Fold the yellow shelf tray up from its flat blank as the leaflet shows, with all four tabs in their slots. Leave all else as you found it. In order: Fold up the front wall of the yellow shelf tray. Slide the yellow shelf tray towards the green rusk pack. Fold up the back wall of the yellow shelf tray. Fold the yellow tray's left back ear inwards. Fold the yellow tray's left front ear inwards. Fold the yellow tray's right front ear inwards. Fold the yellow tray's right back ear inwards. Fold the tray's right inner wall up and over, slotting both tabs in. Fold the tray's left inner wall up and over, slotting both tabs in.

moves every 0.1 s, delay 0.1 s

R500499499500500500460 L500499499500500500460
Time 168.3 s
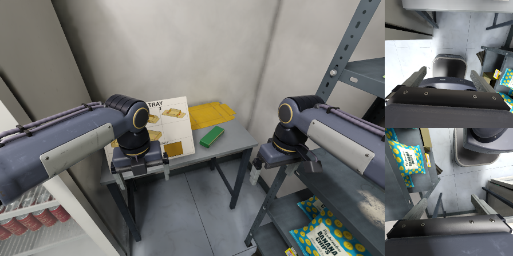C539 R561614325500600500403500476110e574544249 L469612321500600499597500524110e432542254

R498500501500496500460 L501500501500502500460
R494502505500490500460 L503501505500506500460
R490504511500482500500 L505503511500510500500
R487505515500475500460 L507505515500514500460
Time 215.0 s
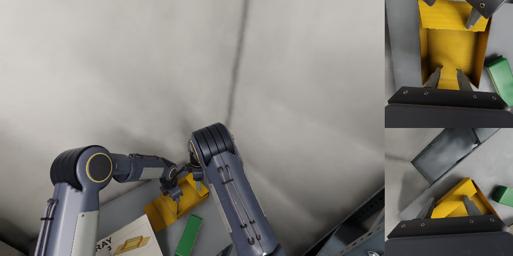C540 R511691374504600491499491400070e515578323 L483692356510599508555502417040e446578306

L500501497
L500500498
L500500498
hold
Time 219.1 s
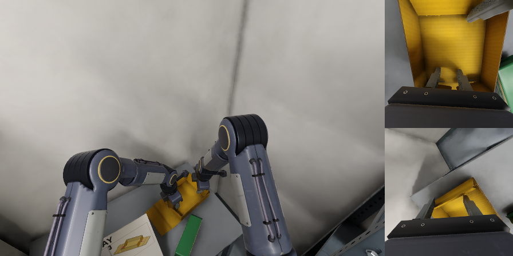C539 R510695375484594528511530405070e532570324 L482702354508599506557500418041e447584310

hold
R502501502504497501500
R502502503508494502500
R503502502509492502500
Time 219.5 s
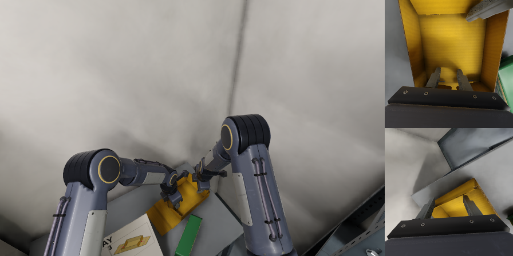C539 R510695376481593532514535407070e536571325 L482702354508599506557500418041e447584310

R503502502509493502500
R503502502506495501500
hold
hold
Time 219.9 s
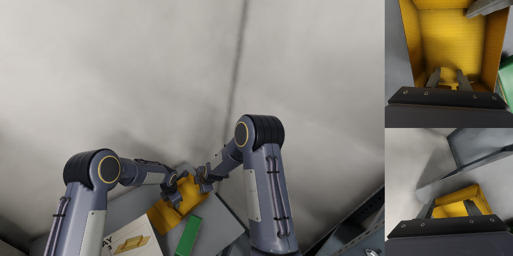C539 R510695376477590538520543412070e542572327 L482702354508600506557500418041e447584310

R500500500
R500500500501499500500
R501500501504493497500
R502500502507487495500
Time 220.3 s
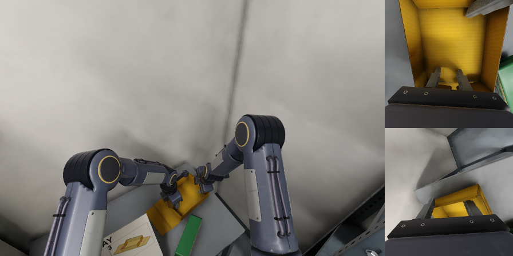C539 R511696376476589539524544413070e543572327 L482702354508600506557500418041e447584310

R502500502507488495500
R502499501505492496500
R503497500506497502500
R503495499508502507500
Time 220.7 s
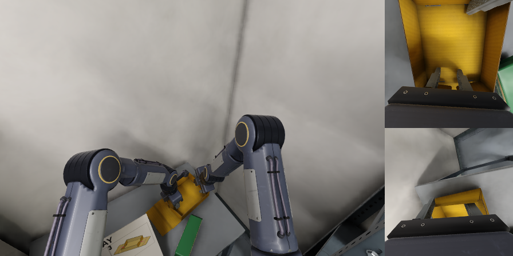C539 R511695377476588542530548417070e545572327 L483702354509599506558500419041e448584310

R501494498511498507500
R498495498510493502500
R498500499504491495500
R498504499498492490500
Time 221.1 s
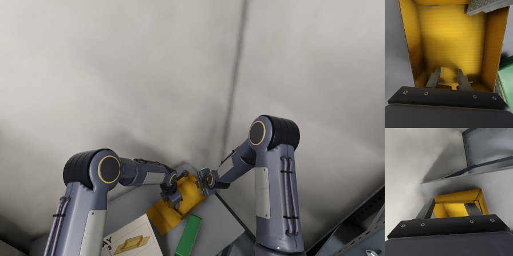C539 R510694376470582549532557424070e551574328 L482702354508599506558500418041e447584310

R500508500496495490500
R501512501496497493500
R502513500497498495500
hold
